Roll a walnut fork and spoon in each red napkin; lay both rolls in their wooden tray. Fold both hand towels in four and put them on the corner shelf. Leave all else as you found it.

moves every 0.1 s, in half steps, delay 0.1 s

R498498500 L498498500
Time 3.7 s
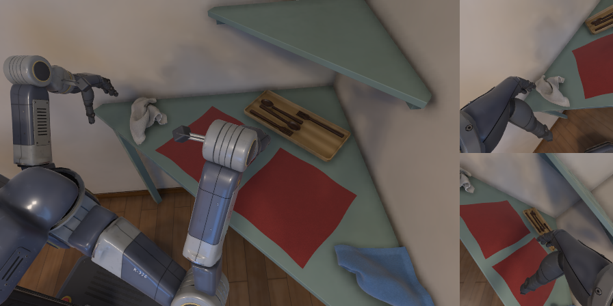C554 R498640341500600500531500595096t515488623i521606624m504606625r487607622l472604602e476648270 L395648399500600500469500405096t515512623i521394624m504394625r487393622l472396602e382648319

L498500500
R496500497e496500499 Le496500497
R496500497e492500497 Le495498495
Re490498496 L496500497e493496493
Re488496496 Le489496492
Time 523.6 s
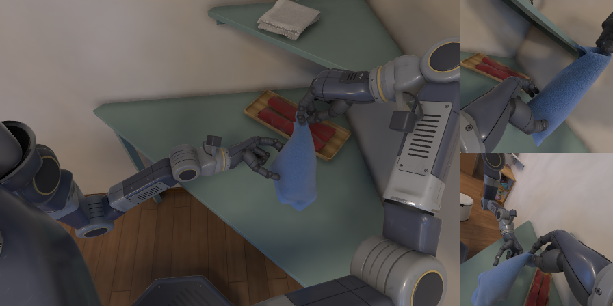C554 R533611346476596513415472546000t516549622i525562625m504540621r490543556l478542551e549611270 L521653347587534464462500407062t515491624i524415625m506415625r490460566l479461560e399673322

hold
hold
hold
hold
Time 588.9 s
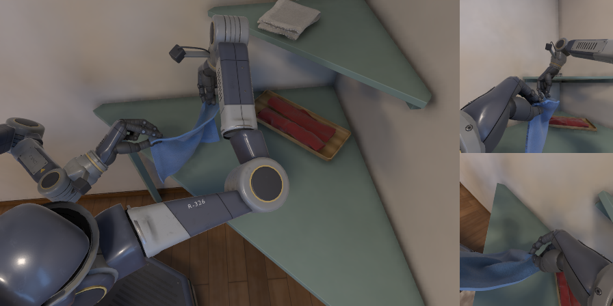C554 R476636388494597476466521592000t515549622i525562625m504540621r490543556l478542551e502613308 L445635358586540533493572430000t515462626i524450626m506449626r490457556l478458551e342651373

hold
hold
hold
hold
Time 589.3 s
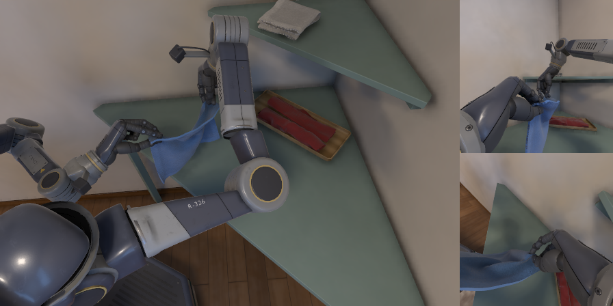C554 R476636388494597476466521592000t515549622i525562625m504540621r490543556l478542551e502613308 L445635358586540533493572430000t515462626i524450626m506449626r490457556l478458551e342651373

hold
hold
hold
hold
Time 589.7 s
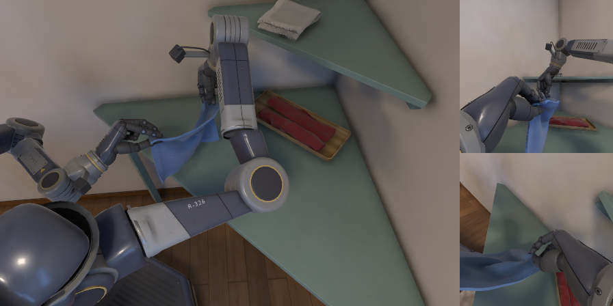C554 R476636388494597476466521592000t515549622i525562625m504540621r490543556l478542551e502613308 L445635358586540533493572430000t515462626i524450626m506449626r490457556l478458551e342651373

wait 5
R500504498 L501500496
R503510496 L505500493
R505512495 L508502489
R505512495 L508502489
R505512495 L506502491
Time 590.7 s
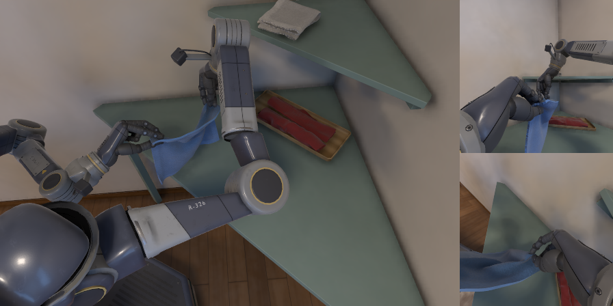C554 R477638388494597476466521592000t515549622i525562625m504540621r490543556l478542551e502614307 L446636357585540533493571430000t515462626i524450626m506449626r490457556l478458551e344652372

R505512495 L506502491500498500500
R505512497 L506500491
R505512497 L506500491
R505512495 L506502491
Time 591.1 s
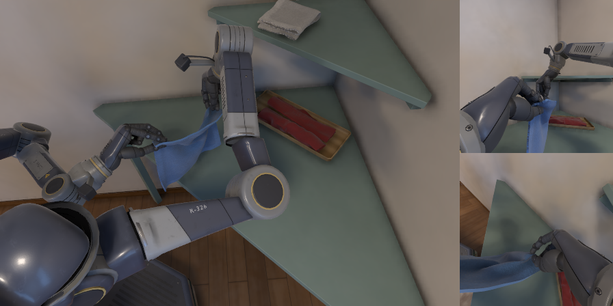C554 R478641387494597476466521592000t515549622i525562625m504540621r490543556l478542551e502616306 L448636355585540533493571430000t515462626i524450626m506449626r490457556l478458551e347654371

R503510494e503502492 L506502491e514500500
R503510496 L506502489
R505510497 L508502489
R505512495 L506502491502500500500
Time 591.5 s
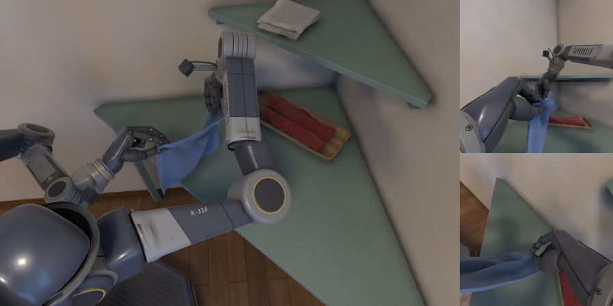C554 R480644386494597476466521592000t515549622i525562625m504540621r490543556l478542551e503617304 L450637353585540533493571430000t515462626i524450626m506449626r490457556l478458551e350654370

R505512495 L505500493
L503500494
hold
hold
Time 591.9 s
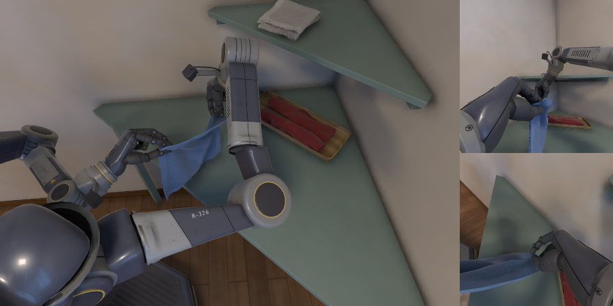C554 R481646386494597476466521592000t515549622i525562625m504540621r490543556l478542551e503619303 L451637352585540534493572431000t515462626i524450626m506449626r490457556l478458551e352655369

hold
hold
hold
hold
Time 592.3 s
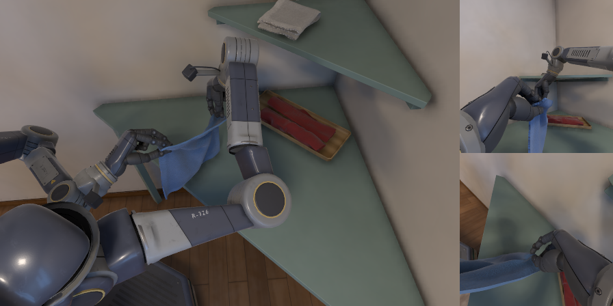C554 R481646386494597476466521592000t515549622i525562625m504540621r490543556l478542551e503619303 L451637352585540534493572431000t515462626i524450626m506449626r490457556l478458551e352655369

hold
hold
hold
hold
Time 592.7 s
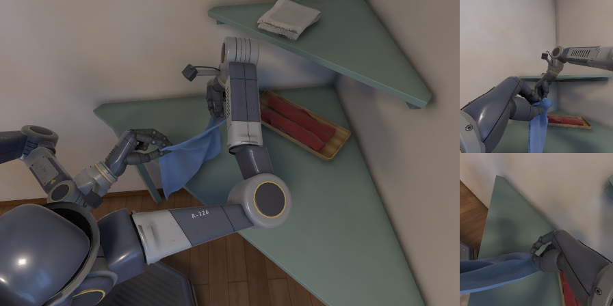C554 R481646386494597476466521592000t515549622i525562625m504540621r490543556l478542551e503619303 L451637352585540534493572431000t515462626i524450626m506449626r490457556l478458551e352655369

hold
hold
hold
hold
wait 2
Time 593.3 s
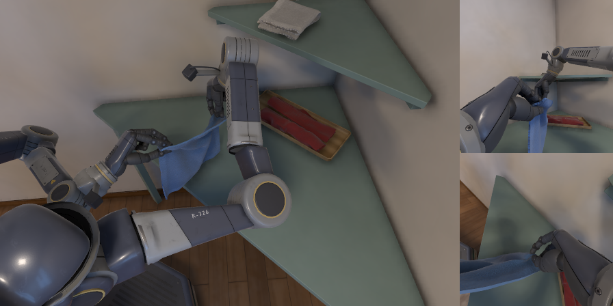C554 R481646386494597476466521592000t515549622i525562625m504540621r490543556l478542551e503619303 L451637352585540534493572431000t515462626i524450626m506449626r490457556l478458551e352655369

hold
hold
R498494500500502500500 L496500499
R498490502
R498490502 L496502501
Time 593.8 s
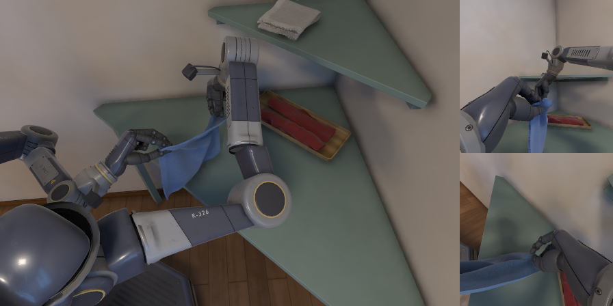C554 R481646386494597476467521592000t515549622i525562625m504540621r490543556l478542551e503619303 L451638352585540534493572431000t515462626i524450626m506449626r490457556l478458551e351655369

R498492502 L496502501498500500500
R495494503 L495502503
R495494503 L493504503
R495496503 L493506503
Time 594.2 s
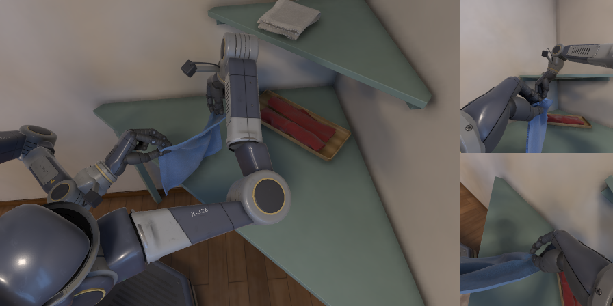C554 R481645387494597476467521592000t515549622i525562625m504540621r490543556l478542551e503618304 L451638352585541533493571430000t515462626i524450626m506449626r490457556l478458551e351655369

R493496503 L493504503
R491498503 L491506505
R491502505 L489506506
R489506508 L485506508
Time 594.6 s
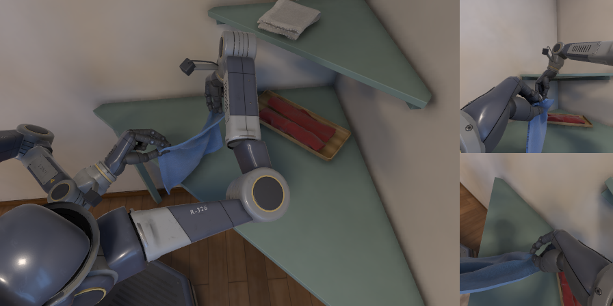C554 R480644388494597476467521592000t515549622i525562625m504540621r490543556l478542551e503617305 L449640353585541533493571430000t515462626i524450626m506449626r490457556l478458551e348655370

R484508510 L482508511
R482510511 L482510513
R482512511 L479510515
R482512513 L479512515
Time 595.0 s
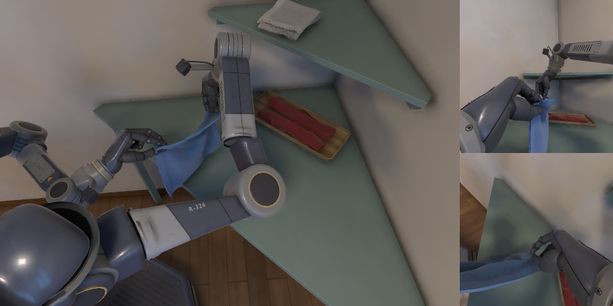C554 R477646390494597476467521592000t515549622i525562625m504540621r490543556l478542551e501618308 L446642356585541533493571430000t515462626i524450626m506449626r490457556l478458551e344653372

R482512513 L479514515
R480514513 L479514517
R482514513 L479514517
R482514513e492500513 L479514515e475478514
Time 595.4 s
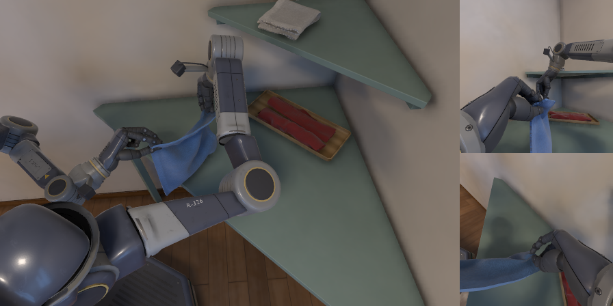C554 R473650394494597476467521592000t515549622i525562625m504540621r490543556l478542551e499619310 L441645360585541533493571430000t515462626i524450626m506449626r490457556l478458551e337650374

R482514513e492500513 L479516515e477478515
R479516515e490502515 L479518515
R479520515 L479520515
R479520515 L477520517
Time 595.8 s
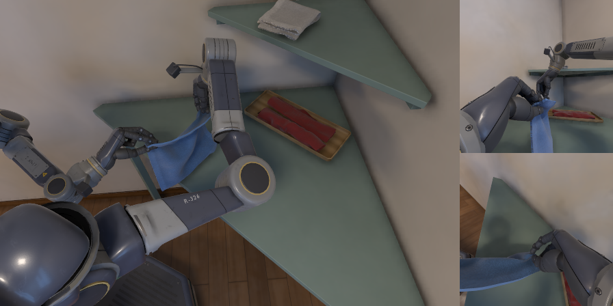C554 R469654397494597476467521592000t515549622i525562625m504540621r490543556l478542551e497620313 L437649364585540533493571430000t515462626i524450626m506449626r490457556l478458551e332646376

R479520515 L477520517
R477520515 L479520515
R480522513 L482522513
R482522513 L482522513
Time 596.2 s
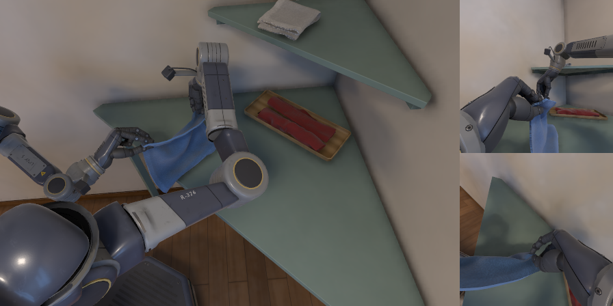C554 R465658401494597476467521592000t515549622i525562625m504540621r490543556l478542551e494621316 L433654368585540533493572430000t515462626i524450626m506449626r490457556l478458551e326643378

R484520512 L484520514
R486518510 L484520512
R487518508 L487520508
R487520508 L487518508
